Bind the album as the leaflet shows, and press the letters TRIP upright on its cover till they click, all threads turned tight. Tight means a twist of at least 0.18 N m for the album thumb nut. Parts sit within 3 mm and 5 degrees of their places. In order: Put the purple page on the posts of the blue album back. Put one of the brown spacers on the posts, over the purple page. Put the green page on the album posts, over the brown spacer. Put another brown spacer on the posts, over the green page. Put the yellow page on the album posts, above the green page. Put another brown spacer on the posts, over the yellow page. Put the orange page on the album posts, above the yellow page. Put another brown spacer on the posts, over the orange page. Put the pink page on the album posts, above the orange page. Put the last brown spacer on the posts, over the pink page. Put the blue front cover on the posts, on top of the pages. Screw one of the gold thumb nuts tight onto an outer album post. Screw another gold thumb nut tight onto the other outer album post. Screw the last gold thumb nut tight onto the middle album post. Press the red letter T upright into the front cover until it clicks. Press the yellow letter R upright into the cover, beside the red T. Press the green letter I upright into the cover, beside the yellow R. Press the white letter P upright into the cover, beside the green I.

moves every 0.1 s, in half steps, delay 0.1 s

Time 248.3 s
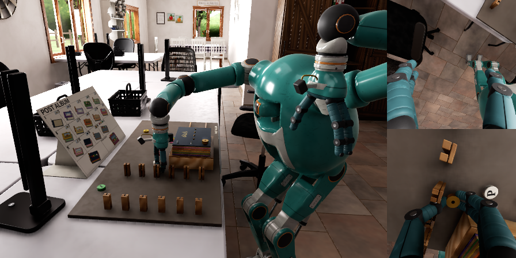C521 R470621473500600500471500596014t500485645i512515646m488516647e490557545 L570555388500600500466500594126t500575645i512426647m488426647e644509389

R502436500500498500500
R502432500500496500500
R502436502500488500500
R505446505500474500500
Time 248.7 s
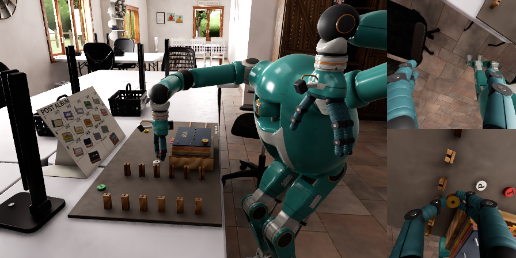C521 R470607473499600499469501595014t500485645i512515646m488516647e489550546 L570555388500600500466500594126t500575645i512426647m488426647e644509389

R508462508500460500500
R510478510502448500500
R510490512502442500500
R511494513500438500500
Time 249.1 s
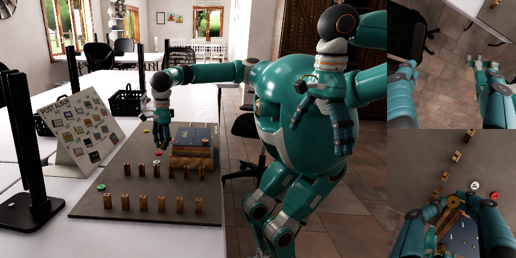C521 R472600475499600500440500580014t500485645i512515646m488516647e488547548 L570555388500600500466500594126t500575645i512426647m488426647e644509389

R511494515500438500500
R513494515500438500500
R513494513500438498500
R511492513500438498500
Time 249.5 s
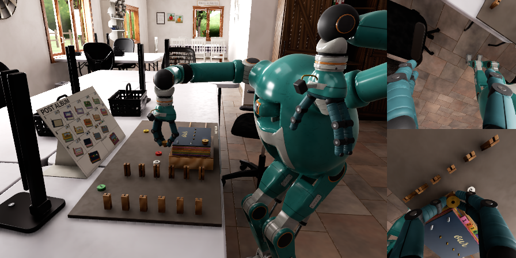C521 R474599478499600500411500545014t500485645i512515646m488516647e488546551 L570555388500600500466500594126t500575645i512426647m488426647e644509389

R511492513500438500500
R511494513500438500500
R511494513500438500500
R511492513500438500500
